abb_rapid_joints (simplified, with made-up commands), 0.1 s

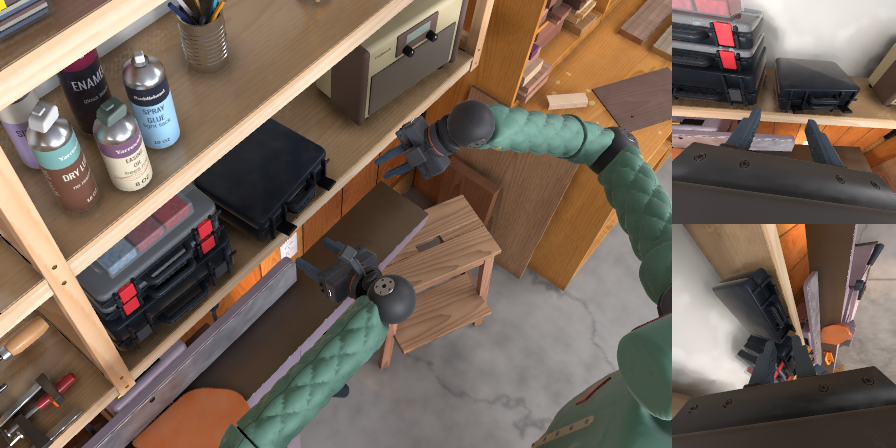R joints 58 48 -37 127 -114 84 -32, 719 -172 1297, 56 42 -71, -80 7 -59, 23. L joints 75 39 -78 135 -165 93 75, 709 51 1242, 92 -6 -38, -10 -99 -9, 62. Torso joints 798. Camera 217 595 2494, 34 -42 -84, -75 -66 2
T_ROB_R: MoveAbsJ [57.8,48.4,-37.3,127.2,-113.6,83.9,-31.7], v10, fine, tool0;
T_ROB_R: g_MoveTo 23.1;
T_ROB_L: MoveAbsJ [75.2,39.5,-77.6,134.6,-164.8,93.1,74.9], v10, fine, tool0;
T_ROB_L: g_MoveTo 61.9;
Set_torso [798.0];

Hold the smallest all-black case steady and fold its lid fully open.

T_ROB_R: MoveAbsJ [57.8,47.0,-39.1,125.2,-115.5,83.0,-34.7], v150, fine, tool0;
T_ROB_L: MoveAbsJ [84.3,38.2,-89.3,132.8,-163.7,92.8,85.7], v500, fine, tool0;
